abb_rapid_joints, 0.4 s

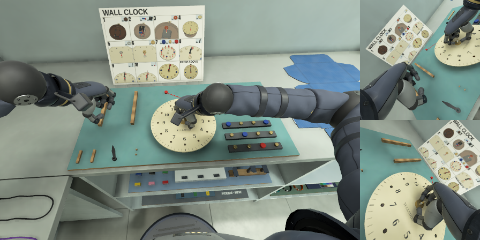R joints 69 43 -82 126 43 -73 59, 462 -71 47, -1 1 -100, 90 44 0, 9, tips 16 30 107, 18 63 108, 7 45 62, -10 42 56, -22 42 51. L joints 76 62 -71 131 66 -71 42, 455 167 139, 0 0 -100, -88 48 0, 11, tips 17 -29 107, 18 -65 108, 7 -44 74, -10 -41 66, -21 -39 60. Torso joints 676. Camera 123 -11 519, 59 -8 -80, -13 -99 0
T_ROB_R: MoveAbsJ [68.9,42.7,-81.7,125.6,43.2,-73.0,59.2], vmax, fine, tool0;
T_ROB_R: g_MoveTo 9.4;
T_ROB_R: Set_thumb [16.4,29.6,106.7];
T_ROB_R: Set_index [18.3,63.0,108.3];
T_ROB_R: Set_middle [6.7,45.0,62.2];
T_ROB_R: Set_ring [-9.6,41.7,56.3];
T_ROB_R: Set_little [-21.9,41.7,51.4];
T_ROB_L: MoveAbsJ [76.5,61.8,-70.7,131.2,66.2,-71.1,41.6], vmax, fine, tool0;
T_ROB_L: g_MoveTo 10.7;
T_ROB_L: Set_thumb [17.4,-28.7,106.6];
T_ROB_L: Set_index [17.7,-65.1,107.6];
T_ROB_L: Set_middle [6.5,-43.5,73.9];
T_ROB_L: Set_ring [-9.8,-40.5,66.0];
T_ROB_L: Set_little [-21.2,-38.9,59.6];
Set_torso [676.1];

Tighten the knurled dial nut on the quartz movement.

T_ROB_R: MoveAbsJ [66.5,33.9,-80.6,125.7,34.6,-95.5,84.6], vmax, fine, tool0;
T_ROB_R: g_MoveTo 0.0;
T_ROB_R: Set_thumb [19.0,38.0,103.1];
T_ROB_R: Set_index [19.8,52.9,103.5];
T_ROB_R: Set_middle [6.8,45.0,62.1];
T_ROB_R: Set_ring [-10.2,42.6,55.8];
T_ROB_R: Set_little [-21.4,40.9,51.6];
T_ROB_L: MoveAbsJ [76.5,61.9,-70.7,131.1,66.2,-71.1,41.5], vmax, fine, tool0;
T_ROB_L: g_MoveTo 11.0;
T_ROB_L: Set_thumb [18.0,-28.5,106.6];
T_ROB_L: Set_index [17.7,-65.3,107.7];
T_ROB_L: Set_middle [6.5,-43.5,74.0];
T_ROB_L: Set_ring [-9.9,-40.3,65.6];
T_ROB_L: Set_little [-20.9,-38.8,59.7];
